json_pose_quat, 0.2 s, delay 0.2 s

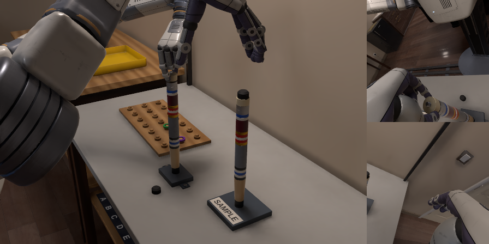R 556 -188 1226, 0 0 -100, 100 0 0, 96, tips 15 -12 123, 21 106 124, 4 106 125, -13 107 122, -28 104 102. L 544 210 1058, 2 0 -100, 59 80 1, 12, tips 16 -29 124, 16 -67 126, 7 -45 63, -10 -43 56, -22 -41 51. Base. Camera 386 -806 1424, 16 88 -44, 98 -19 -3
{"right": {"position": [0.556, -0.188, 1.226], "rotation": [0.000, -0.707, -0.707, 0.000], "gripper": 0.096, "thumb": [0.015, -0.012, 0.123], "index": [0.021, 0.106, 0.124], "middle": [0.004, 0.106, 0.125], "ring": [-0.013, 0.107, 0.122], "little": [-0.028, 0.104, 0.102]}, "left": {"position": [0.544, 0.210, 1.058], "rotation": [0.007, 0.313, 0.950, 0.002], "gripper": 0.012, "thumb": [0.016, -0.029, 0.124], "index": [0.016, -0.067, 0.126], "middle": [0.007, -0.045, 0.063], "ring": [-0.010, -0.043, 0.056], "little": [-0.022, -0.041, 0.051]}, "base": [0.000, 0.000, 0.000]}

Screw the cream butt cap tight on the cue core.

{"left": {"rotation": [0.002, 0.436, 0.900, -0.001], "gripper": 0.000, "thumb": [0.015, -0.044, 0.119], "index": [0.018, -0.048, 0.120], "middle": [0.007, -0.044, 0.063], "little": [-0.021, -0.041, 0.051]}}
